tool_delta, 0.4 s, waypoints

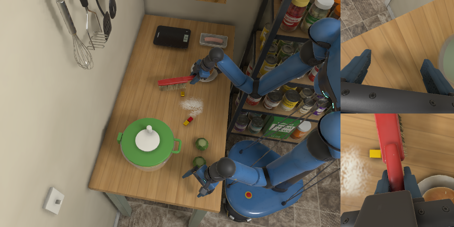R 132 1206 908, -45 89 0, -18 -9 98, 26. L 112 1204 330, -50 87 -6, -63 -31 71, 94. Camera 1275, 1 87 50, 100 -1 0

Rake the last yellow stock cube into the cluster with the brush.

R490466520501501503490 L500500500
